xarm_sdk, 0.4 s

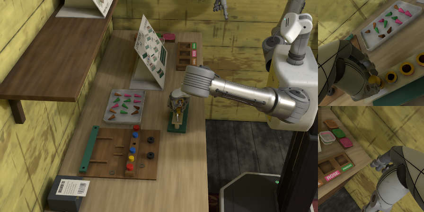R 347 -610 331, 0 0 -100, 42 -91 0, 104, tips 9 -10 133, 25 112 135, 7 113 135, -11 113 131. L 529 -5 101, 1 2 -100, -100 -5 -1, 14, tips 16 -34 134, 25 -64 135, 7 -64 135, -11 -47 60. Base. Camera 447 1370 1189, 10 -78 -61, -99 -12 0
right.set_servo_cartesian([346.9, -609.8, 331.5, 180.0, -0.1, 24.9])
right.set_gripper_position(850)
right.move_thumb(8.8, -9.9, 133.1)
right.move_index(24.9, 112.2, 134.9)
right.move_middle(6.5, 112.7, 135.3)
right.move_ring(-11.4, 113.1, 131.3)
left.set_servo_cartesian([529.2, -4.6, 100.6, -179.2, 1.1, -87.2])
left.set_gripper_position(115)
left.move_thumb(15.8, -33.8, 134.0)
left.move_index(25.3, -64.2, 134.8)
left.move_middle(7.0, -63.7, 134.8)
left.move_ring(-10.7, -46.8, 60.2)
base.move(0.0, 0.0, 0.0)

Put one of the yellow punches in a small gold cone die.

right.set_servo_cartesian([346.9, -609.5, 331.7, 180.0, -0.1, 24.9])
left.set_servo_cartesian([529.4, -4.6, 91.3, -179.2, 1.1, -87.3])
left.set_gripper_position(3)
left.move_thumb(14.9, -46.3, 130.5)
left.move_index(24.2, -59.0, 133.1)
left.move_middle(6.6, -57.1, 131.9)
left.move_ring(-10.7, -46.1, 60.6)
base.move(0.1, -0.1, 0.0)
